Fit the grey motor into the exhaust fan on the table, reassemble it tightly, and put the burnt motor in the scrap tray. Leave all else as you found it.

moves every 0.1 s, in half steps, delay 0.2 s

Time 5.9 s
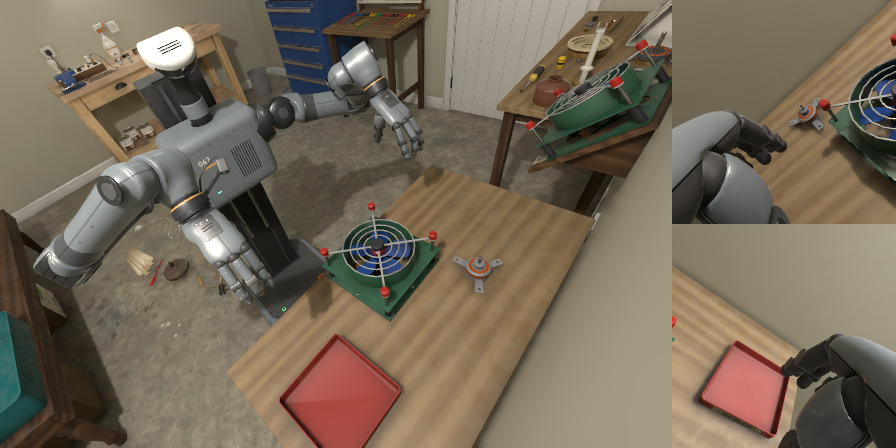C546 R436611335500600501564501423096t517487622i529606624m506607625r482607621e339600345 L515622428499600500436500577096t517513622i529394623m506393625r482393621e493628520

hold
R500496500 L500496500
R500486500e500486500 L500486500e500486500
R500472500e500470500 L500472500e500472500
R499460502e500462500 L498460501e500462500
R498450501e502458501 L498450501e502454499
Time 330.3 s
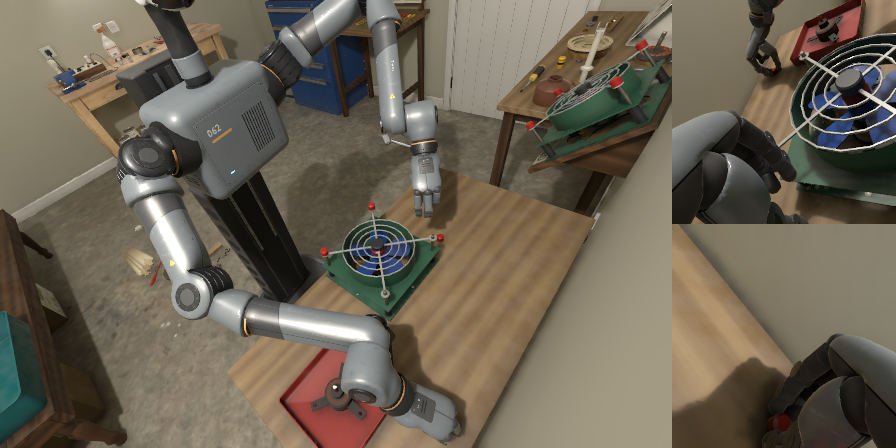C546 R512679283500600500592500460013t517531624i525560625m506561624r487540565e409619329 L527650396500600500502500600030t517477624i526430625m506430624r487459566e514544487

Rr500500497 L531534493498466499500
Rr500500497 L538558490500454500500
R500498500 L534564489500456500500
R500494500r500501497 L528556491498466499500
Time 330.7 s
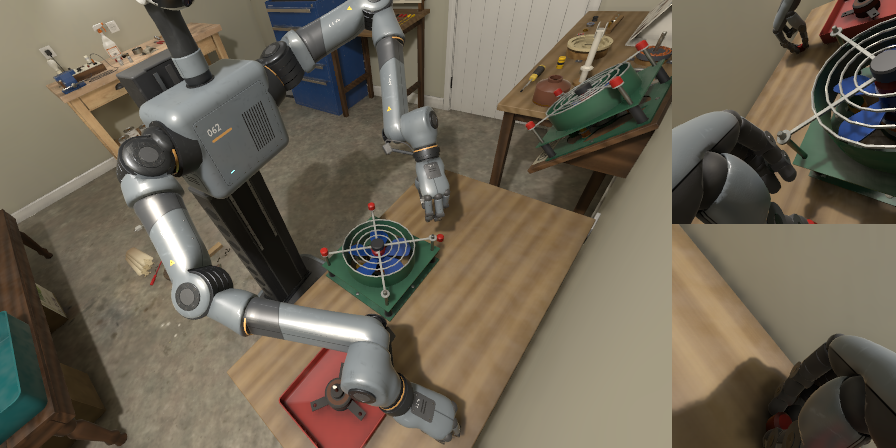C546 R512679283500600500592500460012t517532623i525559625m506561624r487540561e409619329 L532655395500600500481500598030t517477624i526430625m506430624r487459566e516557493

R500486500 L517538492498478499500
R498482499 L505516497499490498500
R498480499r500501499
R499480502
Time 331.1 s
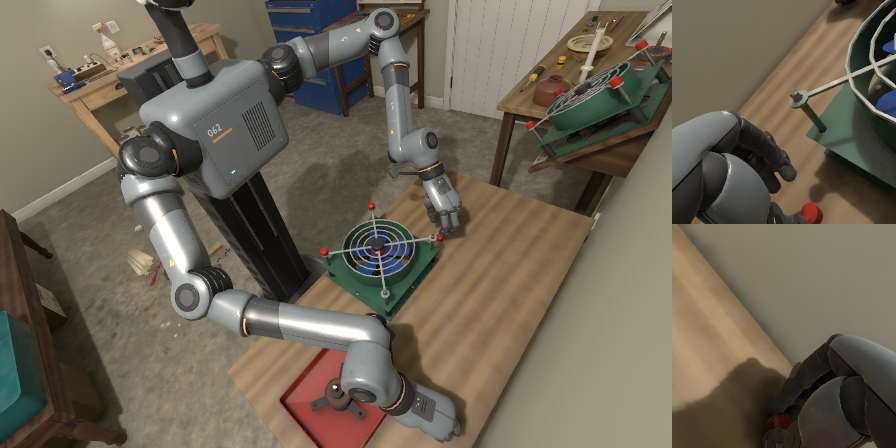C546 R512678283500600500592500460012t516532623i525559625m506561625r487541558e408619329 L538667393499600500456499590030t517477624i526430625m506430624r487459566e518572492

R500484500
hold
R500498500
hold
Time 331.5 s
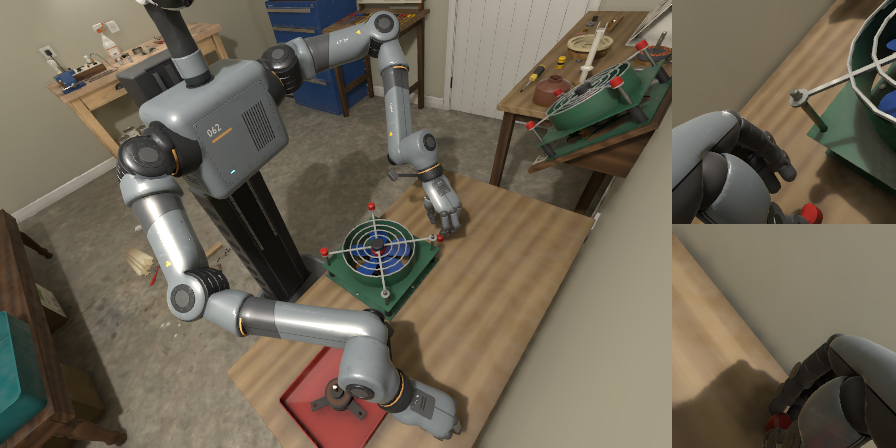C546 R512674283500600500592500460012t516532623i525559625m506561625r487542557e408618328 L538667392500600500455500589030t517477624i526430625m506430624r487459566e518573492

hold
R495490517500496500500t502519493i499489496m500490496r500501500 L500500500
R489480536500494500500t503525491i499486495m500488495
R483468558500490500500m500488494
R480460575500486500500t503525490i499486494m500487494
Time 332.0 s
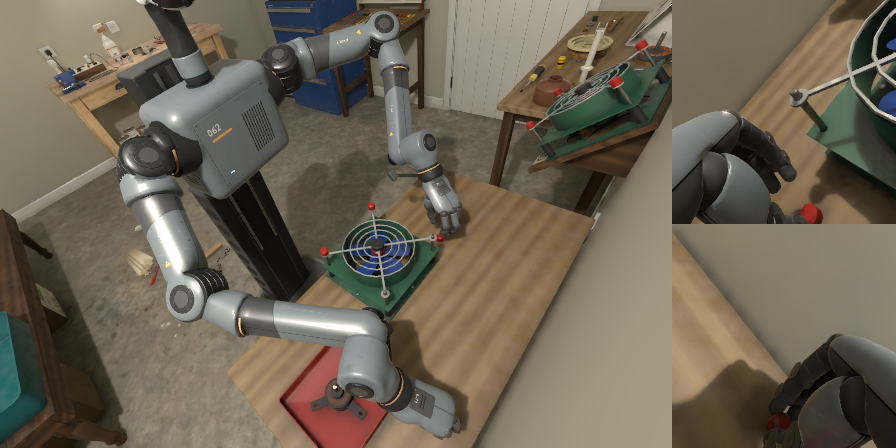C546 R511673285500600500592500461011t516532623i525559625m506561625r487542557e406619328 L538667392500600500455500589030t517477624i526430625m506430624r487459566e518573492

R476454583500484500500r500500499
R475454584502484501500
R477454587501484502500
R477454587501484502500
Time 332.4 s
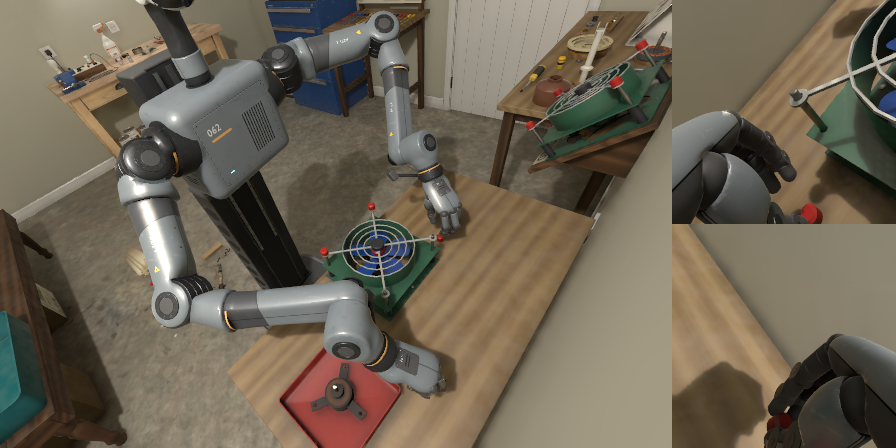C546 R507664300501600500595499470010t516533623i525559625m506560624r486543557e397622327 L538667392500600500455500589030t517477624i526430625m506430624r487459566e518573492

R477454587502484501500
R477454587502484501500
R475456584502484501500
R478462581499484502500
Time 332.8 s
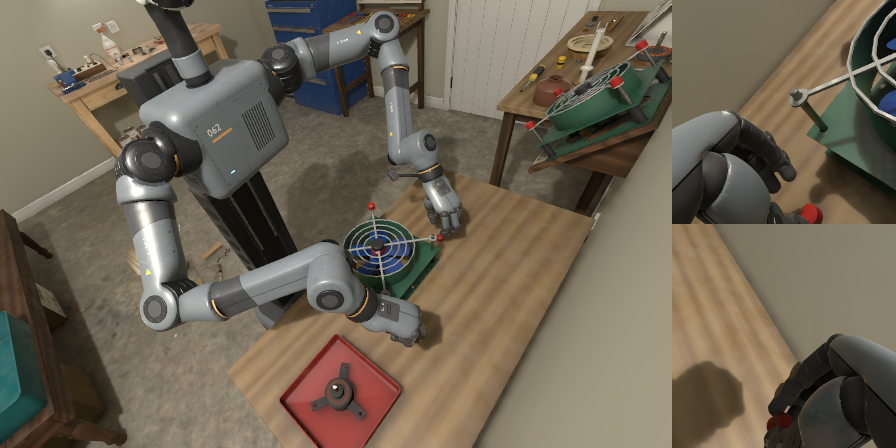C546 R502654319500600500598500481010t516533623i525559625m506560624r486543556e390623327 L538667392500600500455500589030t517477624i526430625m506430624r487459566e518573492

R482472568499488502500
R488484549502492501500
R493494525
hold
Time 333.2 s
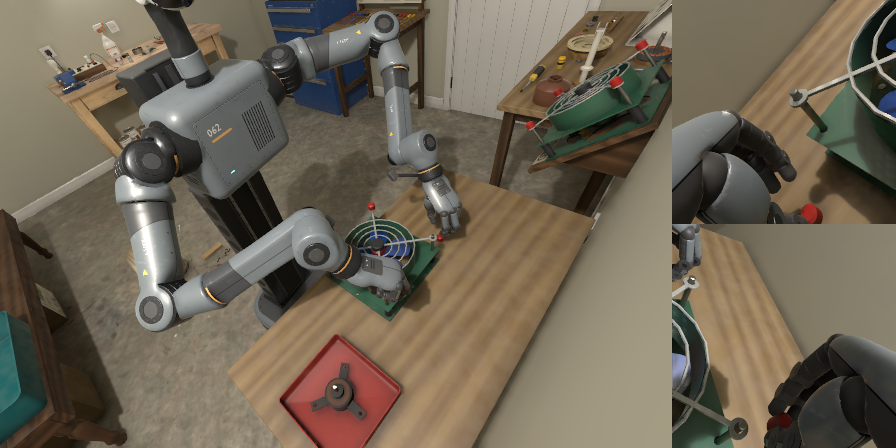C546 R497645337500600499600500492010t516533623i525559625m506560624r486543556e388624327 L538667392500600500455500589030t517477624i526430625m506430624r487459566e518573492

hold
hold
R503512505 L501516502
R504524509 L501530502
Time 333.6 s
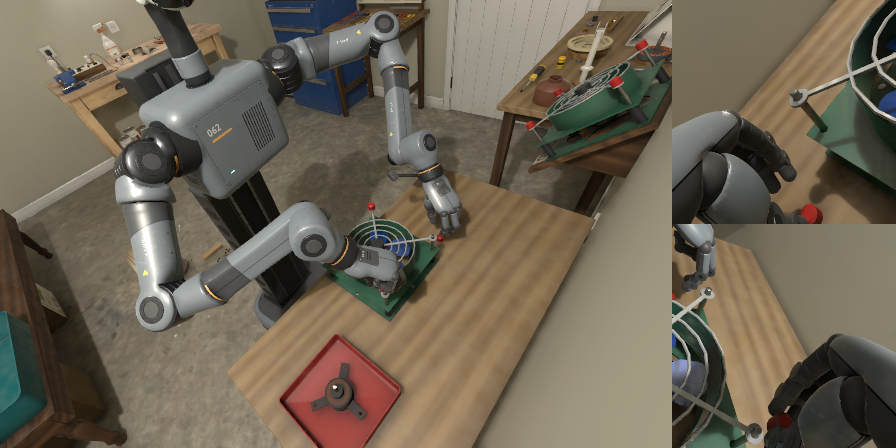C546 R496645339500600500600500494010t516533623i525559625m506560624r486543556e388624327 L538667392500600500455500589030t517477624i526430625m506430624r487459566e518573492

R502530507 L501536502
R502528501 L502534501
R500524500 L500528500
R498520499 L498520499t500495500i500503500m500503500
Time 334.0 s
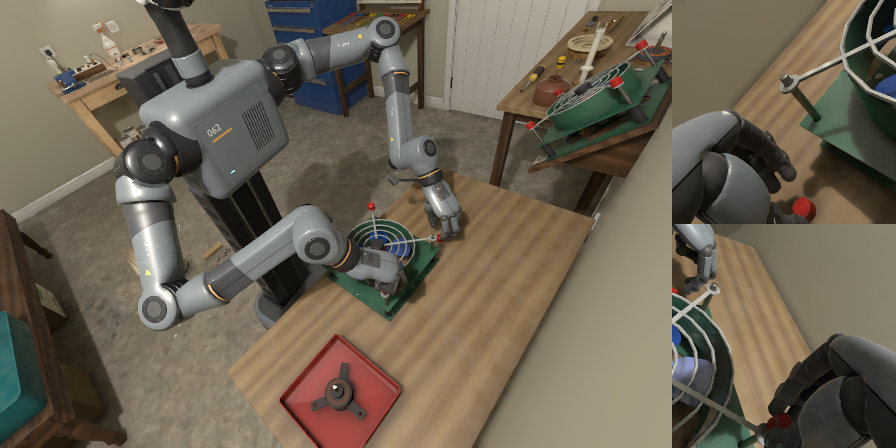C546 R497650340500600500600500494010t516533623i525559625m506560624r486543556e387626329 L538674393500600500455500589030t517477624i526430625m506430624r487459566e518578491

R500516500 L500512500t500493500i499506500m500505500
L502506501502500501500t500493500m500505500
L502502501t500494500i499506500m500505500
Rt505525490i499487495 L500502500t500494500i499506500m500505500
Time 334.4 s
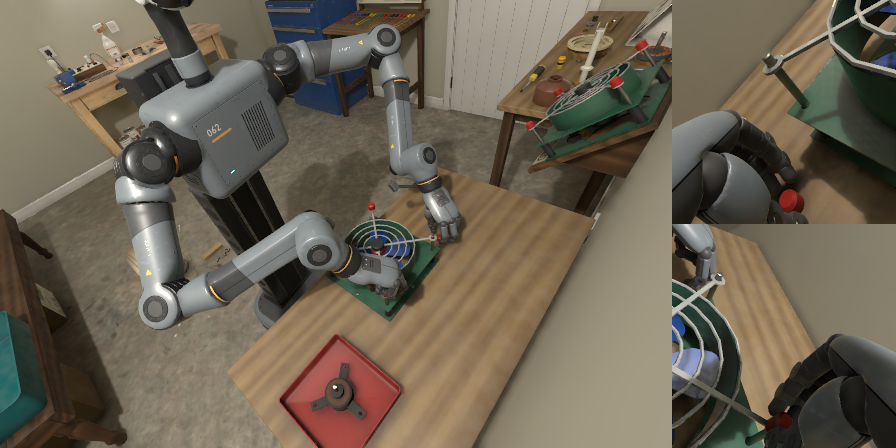C546 R497653340500600500600500494010t516533623i525558624m506560624r486543556e386626330 L538677393500600500455500590021t517472624i525434625m506434625r487459566e518581491

L500504500t500494500i499506500m500505500
Lt500498500i500502500m500501500
Lt501494498i500503499m500502499
Lt501488496i500505498m500504498r500500497
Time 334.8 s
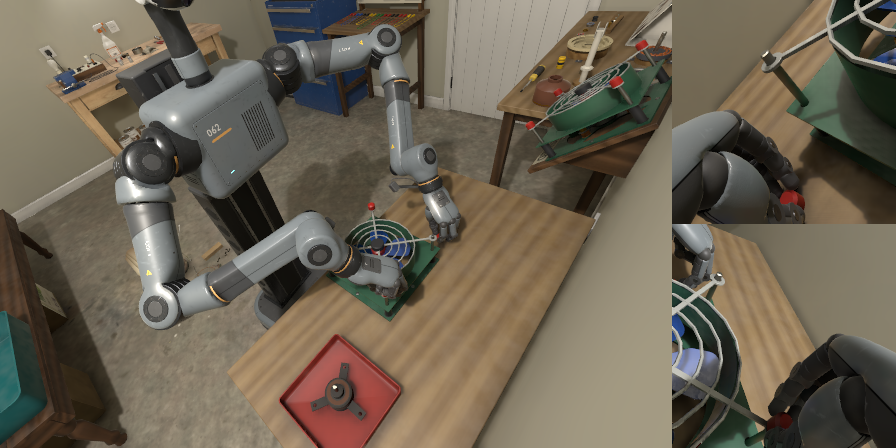C546 R497653340500600500600500494010t517533623i525558624m506560624r486543556e386626330 L538677393500600500455500590012t516467624i525439625m506438625r487459566e519581490

L502502501t502485494i499506497m500506497
L502498501t501491497i500504498m500503498r500500497
L500496500t501495498i500503499m500502499r500500497
R500504500 L500494500t500499500m500504498
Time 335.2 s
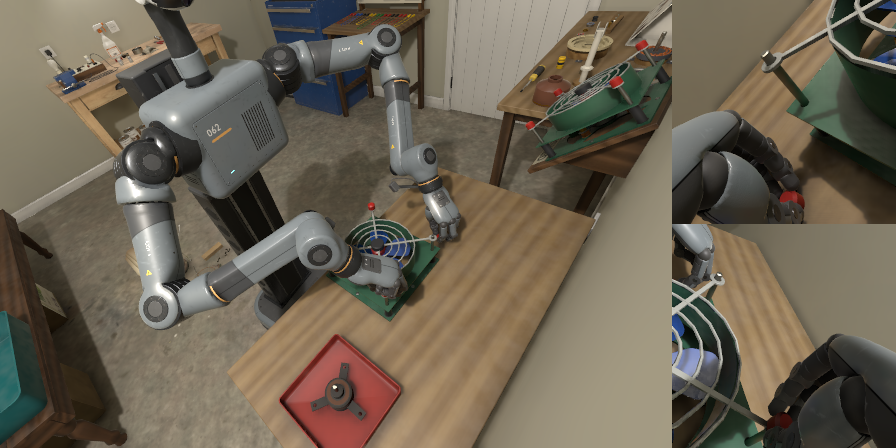C546 R497653340500600500600500494010t517533623i525558624m506560624r486543556e386626329 L538677393500600500455500590009t517465623i525440625m506438624r487459564e519581491

L501486498r500499498
L501482498t500498500m500502500
L501480498t500498500i500501500m500500501
L500482500t500497499i500502500m500501500e502480499
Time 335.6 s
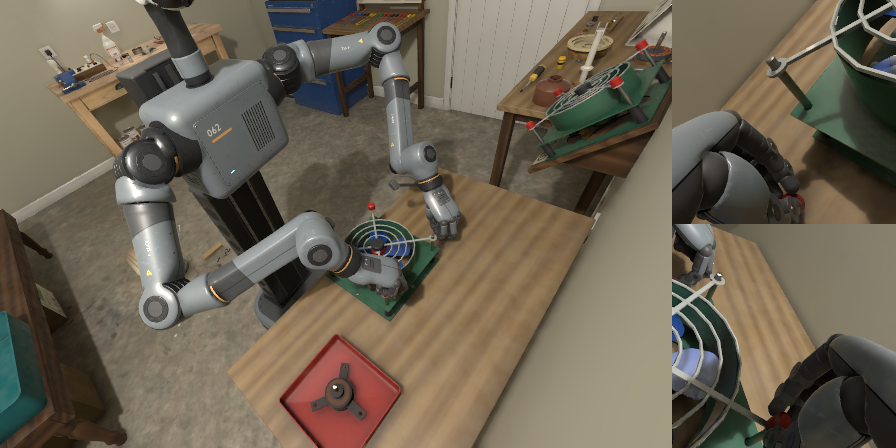C546 R497653340500600500600500494010t517533623i525558624m506560624r486543556e386626329 L538675393500600501455500589002t517461622i524443624m506441623r487459561e519578491

Re499496496 L500490500t499501502i500502501m500503501r500501506
Lt499501502i500502501m500503501
Lt500500502i500503501m500503501r500501505
Lt500497500i500504500m500505500
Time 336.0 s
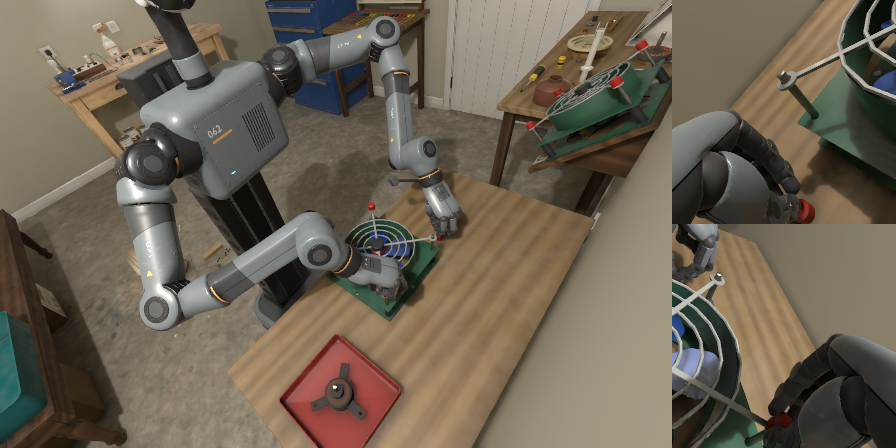C546 R497653340500600500600500494010t517533623i525558624m506560624r486543556e386626329 L538672393500600501455500589000t517459622i524444624m506442624r487459562e519576491

R500500500 Lt500498500i500502500m500501500
Rt502525490 Lt501492498i500504499m500503499r500500499
Lt501488496i499507498m500504498r500500497
Lt501487495i499508497m500505497
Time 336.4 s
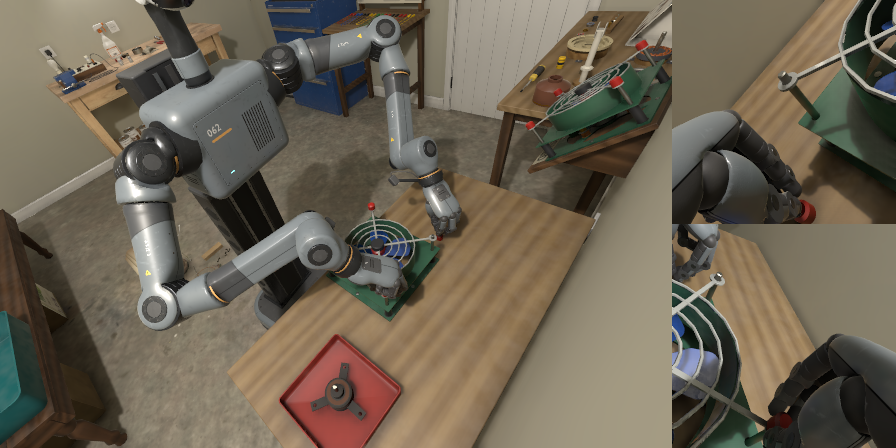C546 R497653340500600500600500494010t517533623i525558624m506560624r486543556e386626329 L538672393500600501455499589000t517459624i524447625m506446625r487460567e519575491

Lt501491496i499507497m500504498r500500497
Lt502492497m500503499r500500497
Lt501497499i500503499m500500501r500500497
Rt503523492i499488496m500489495 Lt501497499r500500497
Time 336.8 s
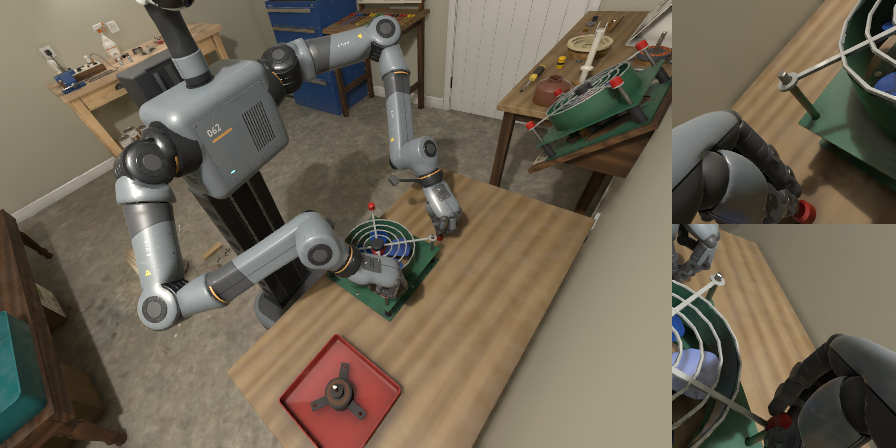C546 R497653340500600500600500494010t516533623i525558624m506560624r486543556e386626329 L538672393500600501455499589000t516457623i524447625m506448623r487460563e519575491

Rt501510497i500495498m500495498 Lt500501499i500500499m500498500r500500499
R500500500t500499500i500500499m500500501 L500498500t500510500i501492500m500491500r500500503
R500498500i500501500m500501500 Lt500517500i501485500m500484500r500500506
Rt500499500i500502500m500501500 L500498500t500517500i502484500m500485500r500500506
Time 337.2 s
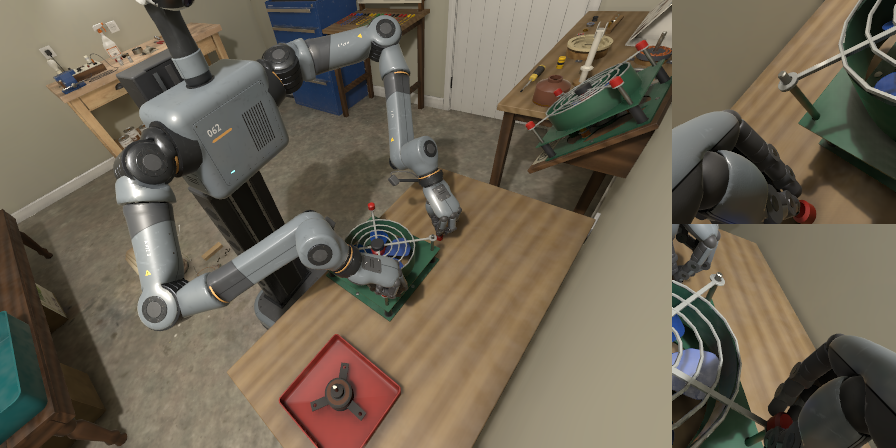C546 R497653340500600500600500494011t516532623i525559625m506560624r486543556e386626329 L538672393500600501455499589000t516458623i524447625m506447624r487460560e519575491

R500498500t500499500i500502500m500502499 L500498500t500511500m500491500
R500496500t500497500i500504500m500504500 L500496500i500496500r500500501
R500488500t501495500i501507500m500506500r500498504 L500492500
R500480500t501501500i500501500m500499500r500497511 L500486500
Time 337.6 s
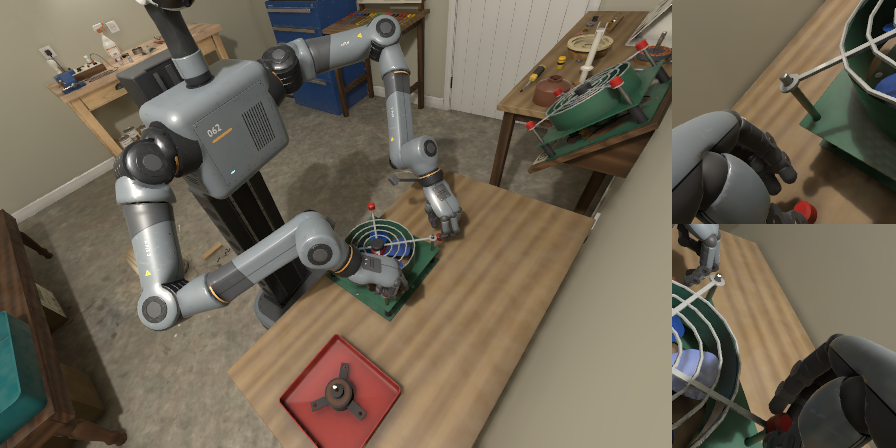C546 R497652340500600500600500494015t516530623i525561624m506563625r486543556e386626329 L538671393500600501455499589027t516475623i526431625m506431624r487460567e519575491

R501480498t501505500i500496500m500495500 L499482502
R502484499i500496500m500495500 L498482501
R502490501t500505500i500495500m500495500 L498488499498500499500
R500494500t500504500i500495500m500495500
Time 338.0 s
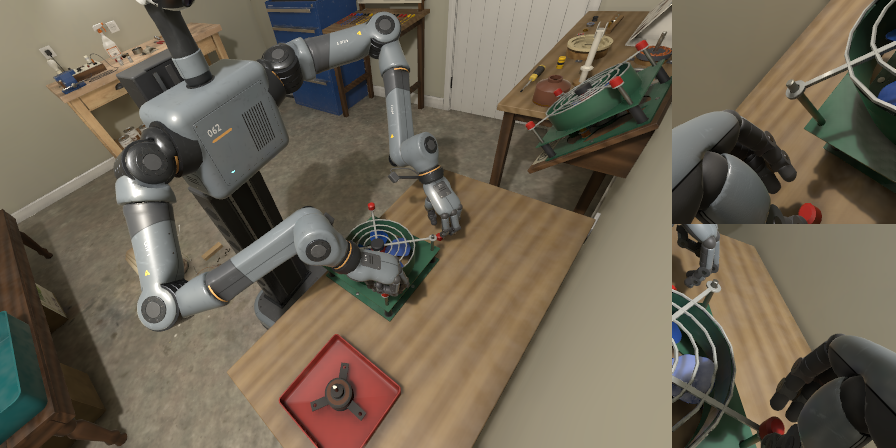C546 R497649340500600500600500493016t517530623i525562625m506562625r487540566e387624328 L538668393500600500455500589030t516477623i526430625m506430624r487460567e518572492

R500498500t500504500m500495500
Rt500504500i500495500m500495500
R500504500t500504500i500495500m500495500
R500508500t500504500i500495500m500495500
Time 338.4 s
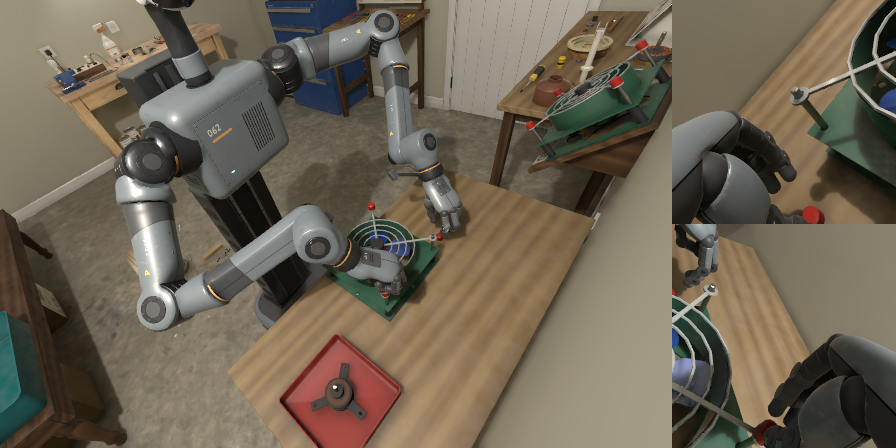C546 R497648340500600500600500494005t517535623i524557625m506557625r487540567e388624328 L538667393500600500455500589030t516477623i526430625m506430624r487460567e518572492

R500514500t500504500
R498516499i500499500m500499500
R496522501t500507497i500495498m500497498r500500499
R496528501t500506498m500497499r500500498
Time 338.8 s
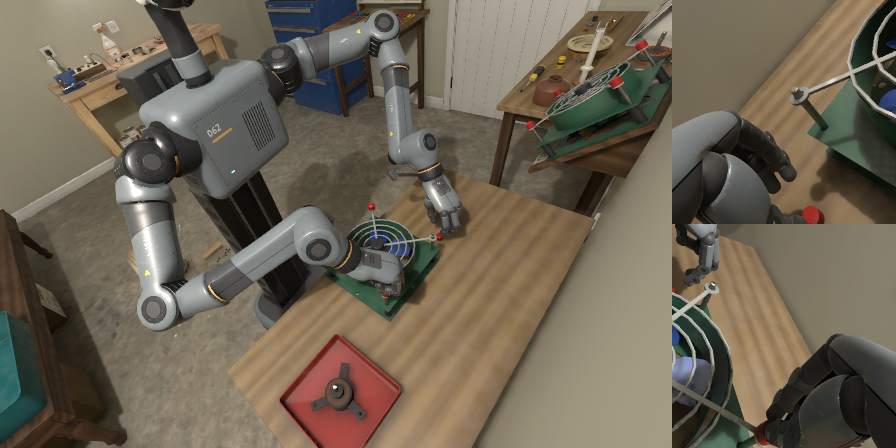C546 R498649340500600500600500494000t517539624i524553625m506551624r487540567e387625328 L538667393500600500455500589030t516477623i526430625m506430624r487460567e518572492

R496532499t501506498r500500497 L502500499
R496540499
R497542497r500501498
R497544497
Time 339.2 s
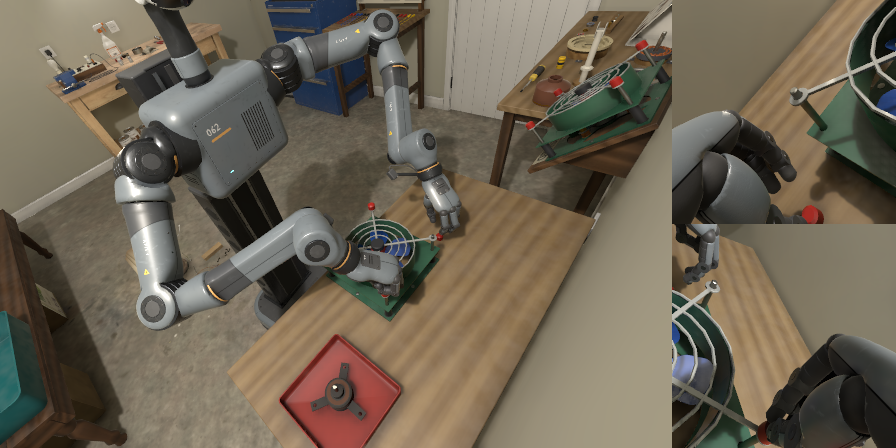C546 R497649340502600499600498494000t516540623i524552624m506549623r487540565e387625328 L538667393500600499455501589030t516477623i526430625m506430624r487460567e518572492

R497536497
R499524498
R500508500t501504499i500498499m500501501
R500490500t501499500i500503500m500506502r500500502
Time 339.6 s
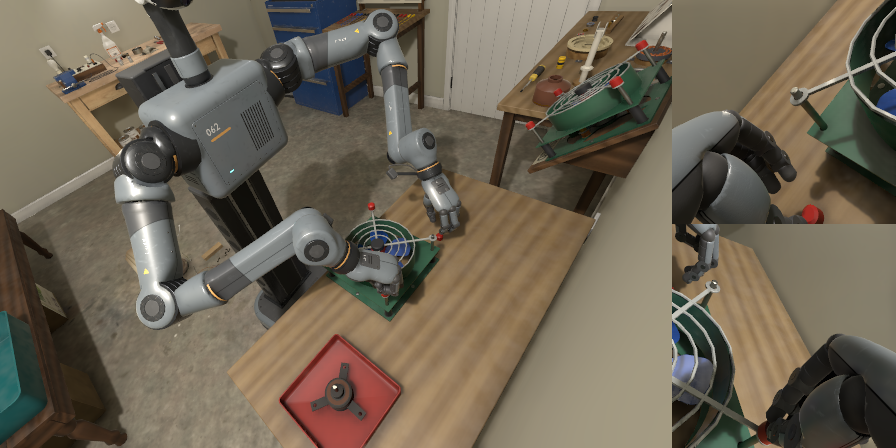C546 R497649340502600499600498494000t516540623i524552624m506549623r487541563e387625328 L538667393500600499455501589030t516477623i526430625m506430624r487460567e518573492

R500484500t500494500i501508500m500511501r500499503
Rt500493500i501509500m500511501r500499503
hold
R500498500
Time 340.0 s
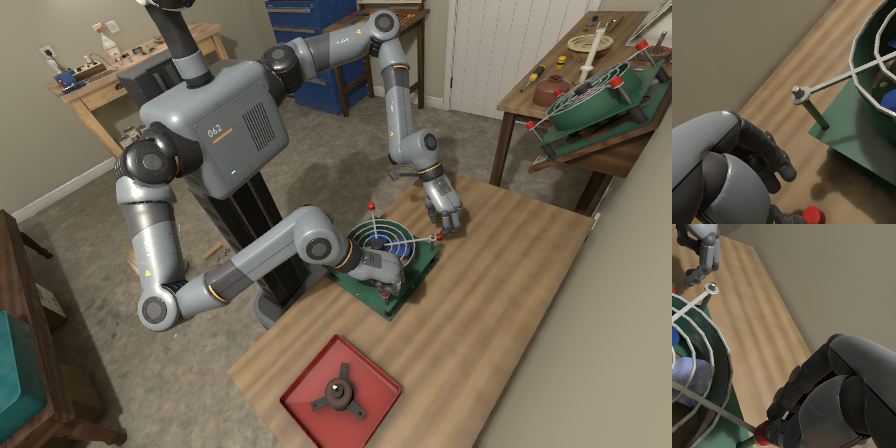C546 R497648340500600500600500494000t517538623i524555624m506554624r487541565e388625328 L538667393500600500455500589030t516477623i526430625m506430624r487460567e518572492

hold
hold
R495490496t500495500i500504500m500504500 L501518502
R486480492500498500500t500490500i501509500m500510500 L501536504
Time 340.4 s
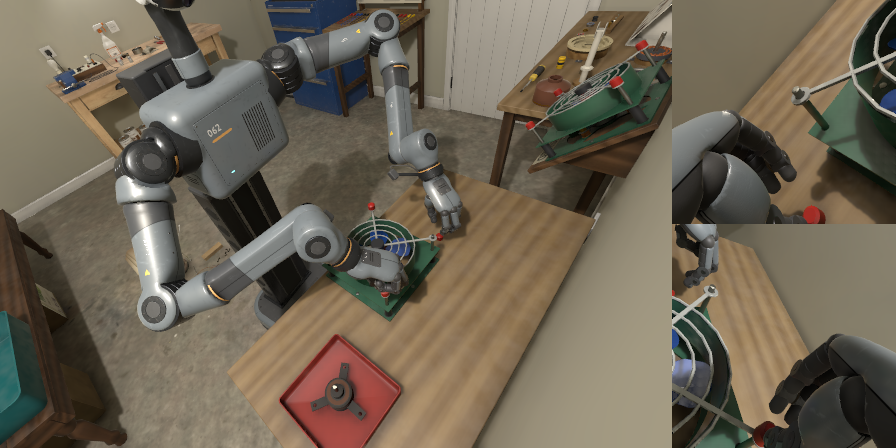C546 R497647340500600500600500494012t517533623i525561624m506561625r487540566e388624328 L538667393500600500455500589030t516477623i526430625m506430624r487460567e518572492

R470482481500492500500t500485500i501514500m500514500 L501544502
R452490465500486500500t500485500i501515500m500515500 L502542501
R434490454500482500500 L500534500502500501500
R422488446500480500500 L500522500t501498501i500503500m500502501
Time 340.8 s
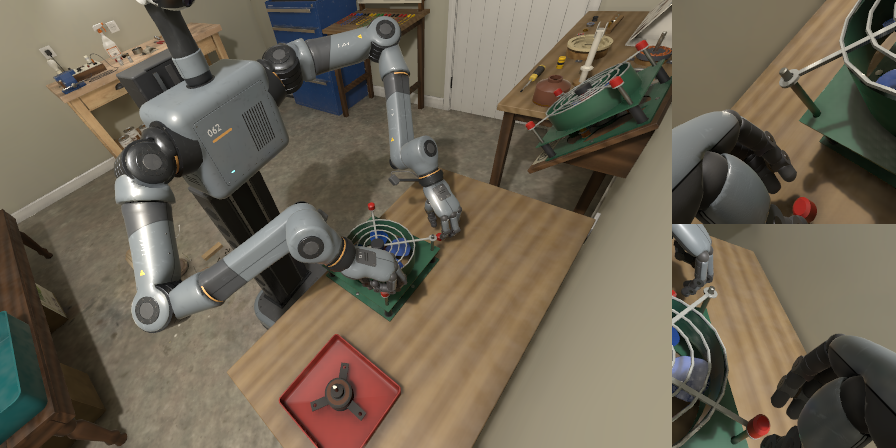C546 R493644337500600500600500498035t517521623i526573624m506573625r487540566e381622325 L539675393500600500455500590030t516477623i526430625m506430624r487460567e518579491

R419486443500478500500m500501500 L500512500t501496501i499506500m500504501
R419486443499478502500 Lt500495500m500505500
R421486443499478502500 L500502500t500494500i499506500m500506500
R426490445501480502500 L500504500t500494500i499506500m500506500
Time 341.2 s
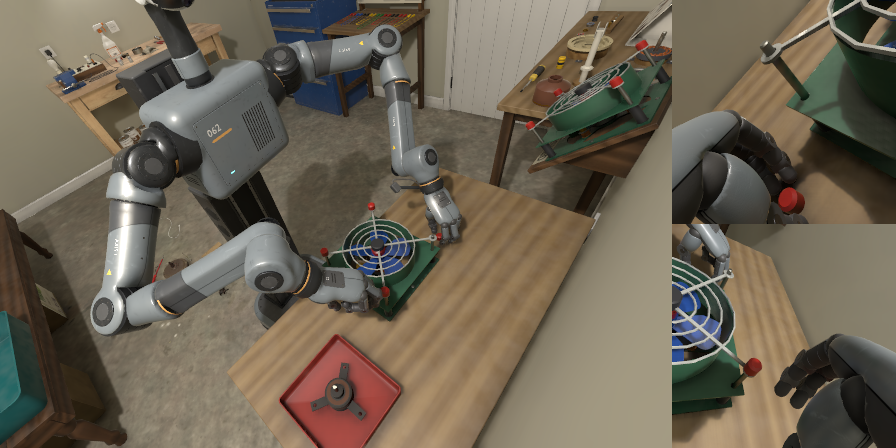C546 R475641325501600500599499514050t517514623i527580624m506580625r487540566e363614323 L539679393500600501455499589025t517475624i525434625m506433625r487460567e519581490

R440492455502484501500 L500504500t500495500i499506500m500506500
R457494469500490500500 Lt500493499i499506499m500506499
R480498484499494502500 Lt501497499i500501499m500506499
Lt501494498i500503499m500501499
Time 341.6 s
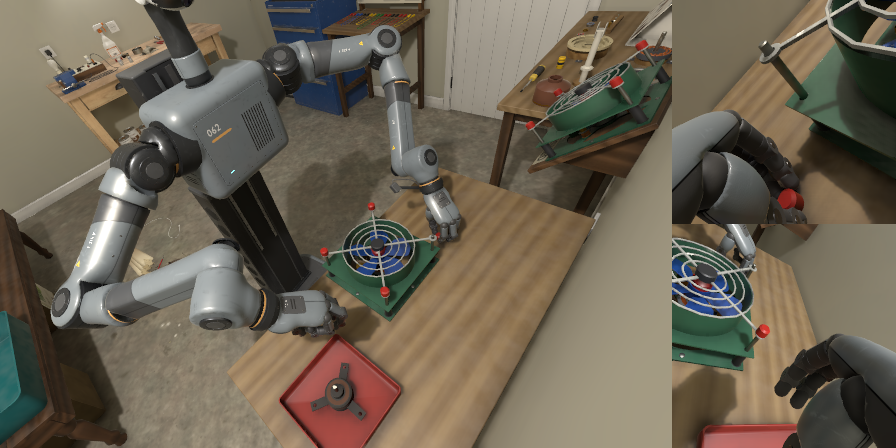C546 R460639315501600500596499527050t517514623i527580624m506580625r487540566e352609325 L538679394500600501455499589015t516472624i525440625m506440625r487460567e519581490

R502500499 L502502501t501489497i500505498m500502498r500500498
Lt501484496i499508498m500504498r500500497
L500496500t501484496m500506498r500500497
L500490500r500500497
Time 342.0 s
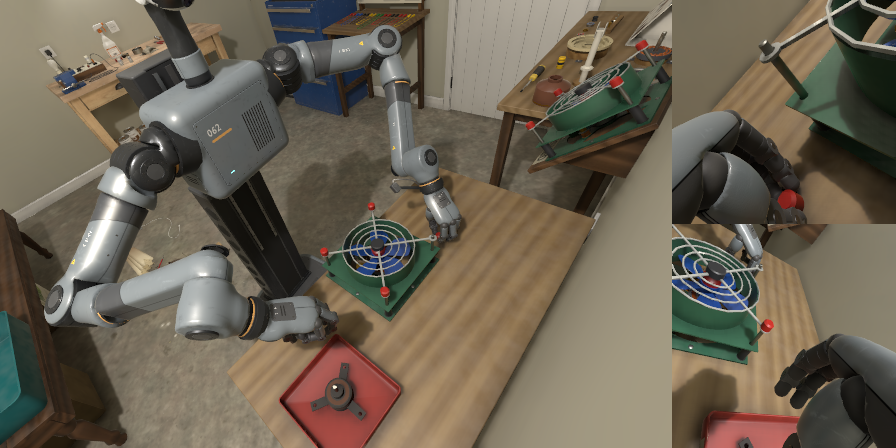C546 R459639313500600500596500529050t517514623i527580624m506580625r487540566e352608324 L539679394500600501455499589013t517471624i525441625m506441624r487460566e519581490

L501484498i499509497m500507497r500500497
L500482500r500500497
L500480500
L500482500t502486496r500500497
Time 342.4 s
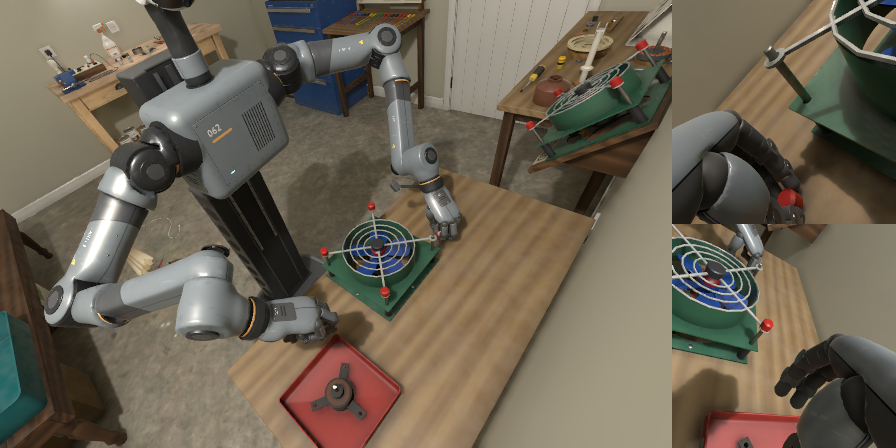C546 R459639313500600500596500529050t517514623i527580624m506580625r487540566e352608324 L539677393500600500455499589011t516469624i525441625m506441625r487460562e519580491

L498490499
hold
Lr500499498
hold
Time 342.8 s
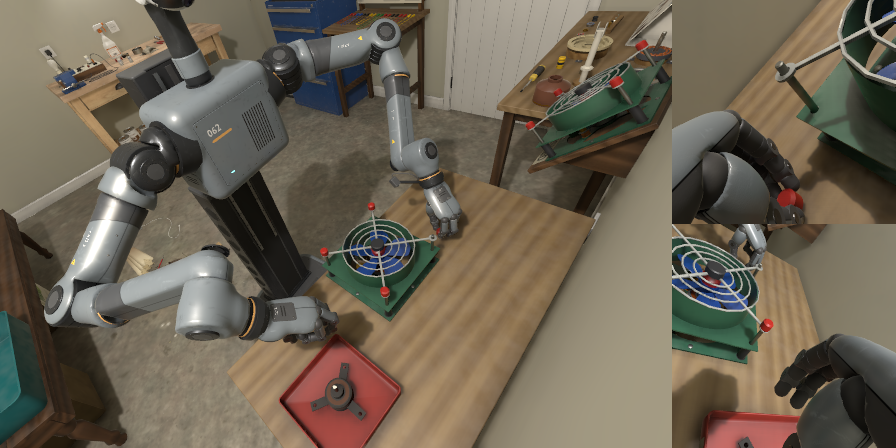C546 R459639313500600500596500529050t517514623i527580624m506580625r487540566e352608324 L539674393500600500455499589011t516469624i525441625m506441625r487460559e518577491

L500496500t502483495i499510496m500508496r500498499
L497480495500504500500t503475491i499514494m500512494e503480497
L495462490500508500500t503473490i499515494e502464494
L491436481500510500500t504473490e501448496
Re501502502 L489416474500512500500e499434489
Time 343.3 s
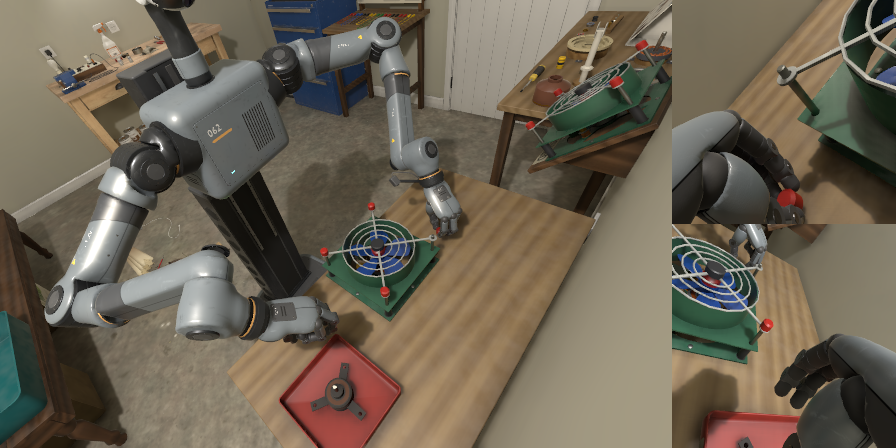C546 R459639313500600500596500529050t517514623i527580624m506580625r487540566e352609324 L538672393500600500456499590011t516469624i525442625m506442624r487458557e519575491

L484414470500516500500e497428482
L482422468500518500500
L485440466500518500500
L488466471499516502500
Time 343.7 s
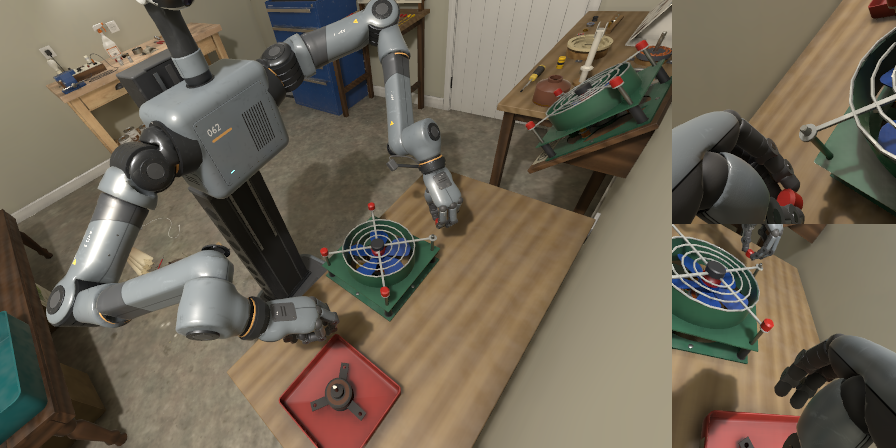C546 R459639313500600500596500529050t517514623i527580624m506580625r487540566e352609324 L536654387500600500467500594010t516469624i525442625m506442624r486458557e518559488

L486482469500516500500
L483490464500518500500
L485494466500518500500
L488496471500516500500
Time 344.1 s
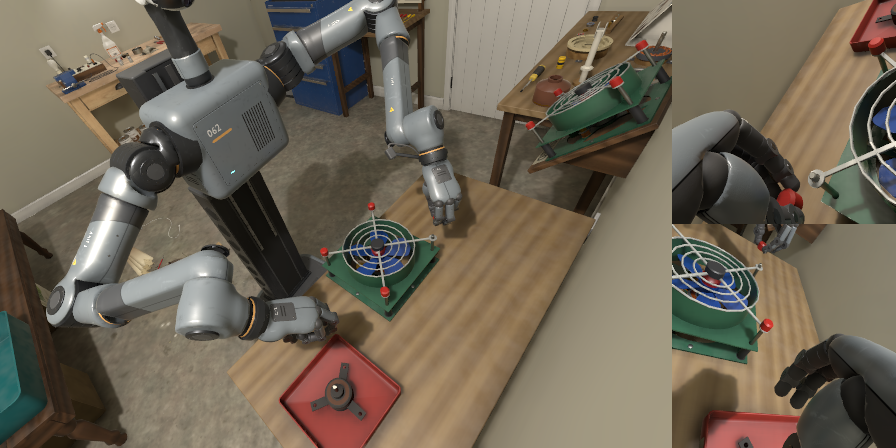C546 R459639313500600500596500529050t517514623i527580624m506580625r487540566e352609324 L533647381500600500478500597010t516469624i525442625m506442624r486458557e518554483

L492498483500510500500
hold
hold
hold
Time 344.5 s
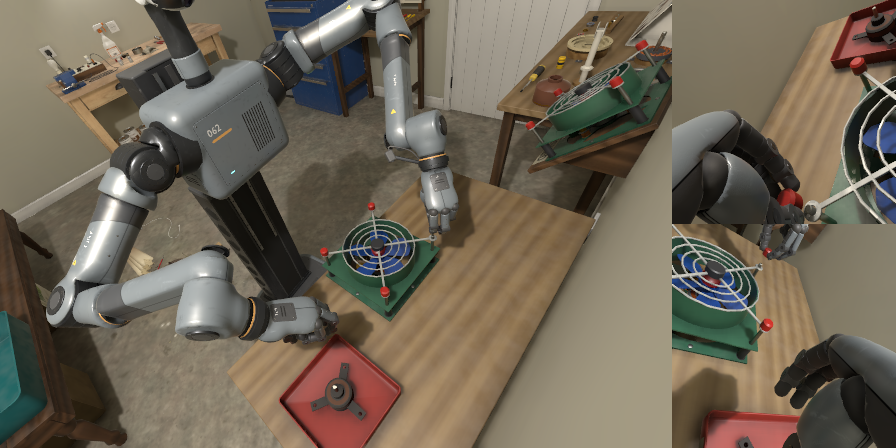C546 R459639313500600500596500529050t517514623i527580624m506580625r487540566e352609324 L530646375500600500489500599010t516469624i525442625m506442624r486458557e518551476

L498510499
L495522496
L496528499
L500528500
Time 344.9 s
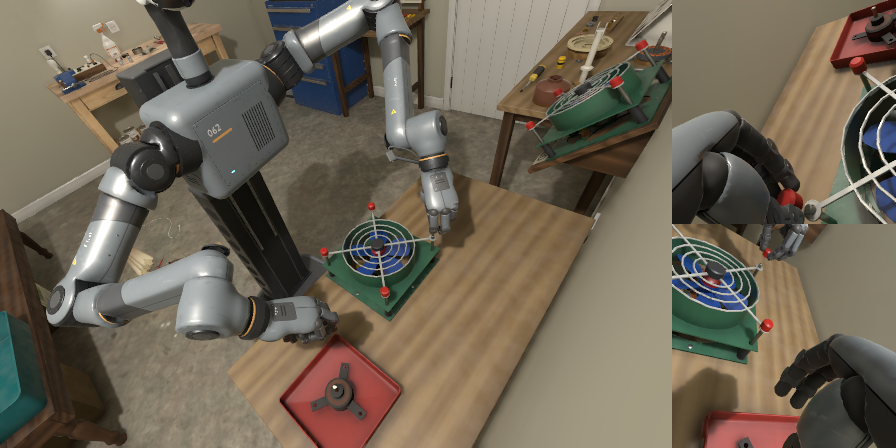C546 R459639313500600500596500529050t517514623i527580624m506580625r487540566e352609324 L530646375500600500489500599010t516469624i525442625m506442624r486458557e518552476

L500524500
L500520500
hold
L502504501
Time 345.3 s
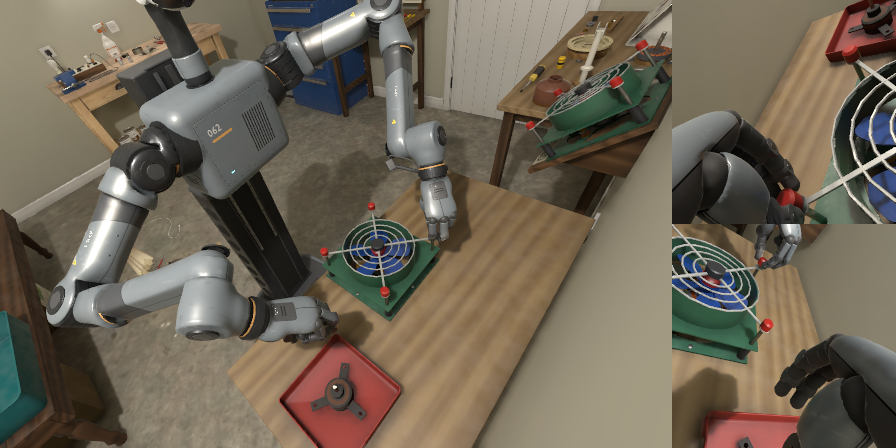C546 R459639313500600500596500529050t517514623i527580624m506580625r487540566e352609324 L530652375500600500489500599010t516469624i525442625m506442624r486458557e520556475

hold
hold
Lt503480493i499511496m500508496
L502500501t501493498i500504499m500503499
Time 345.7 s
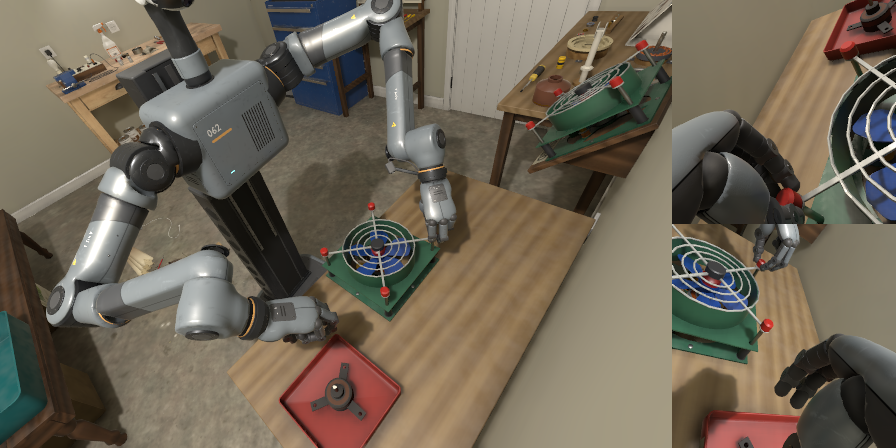C546 R459639313500600500596500529050t517514623i527580624m506580625r487540566e352609324 L530653375500600500489500599010t516469624i524442625m506442624r486458557e520558475

Lt500501500i500499500m500499500
L502498501t500501500m500499500
Lt500501500i500498500m500498500
L500496500t500501500i500498500m500498500e498488493
